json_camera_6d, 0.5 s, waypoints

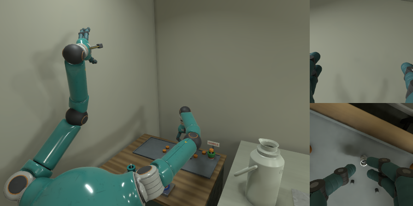R 204 277 1295, 4 94 32, 99 -1 -11, 17, tips 0 -18 145, 12 16 147, -12 16 147. L -304 -268 897, -6 -40 92, 16 90 40, 126, tips 0 75 145, 12 -74 147, -12 -74 147. Base. Camera 756, -5 -94 -33
{"right": {"position": [0.204, 0.277, 1.295], "rotation": [0.104, -0.328, 0.939, 0.994, -0.008, -0.113], "gripper": 0.017, "thumb": [0.000, -0.018, 0.145], "index": [0.012, 0.016, 0.147], "middle": [-0.012, 0.016, 0.147]}, "left": {"position": [-0.304, -0.268, 0.897], "rotation": [0.985, -0.172, -0.015, 0.163, 0.901, 0.402], "gripper": 0.126, "thumb": [0.000, 0.075, 0.145], "index": [0.012, -0.074, 0.147], "middle": [-0.012, -0.074, 0.147]}, "base": [0.000, 0.000, 0.000]}

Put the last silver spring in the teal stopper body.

{"right": {"position": [0.204, 0.301, 1.302], "rotation": [0.104, -0.331, 0.938, 0.994, -0.007, -0.113], "gripper": 0.000, "thumb": [0.000, -0.010, 0.145], "index": [0.012, 0.006, 0.147], "middle": [-0.012, 0.008, 0.147]}, "left": {"position": [-0.304, -0.268, 0.897], "rotation": [0.985, -0.171, -0.015, 0.163, 0.901, 0.402], "gripper": 0.126, "thumb": [0.000, 0.075, 0.145], "index": [0.012, -0.074, 0.147], "middle": [-0.012, -0.074, 0.147]}, "base": [0.000, 0.000, 0.000]}
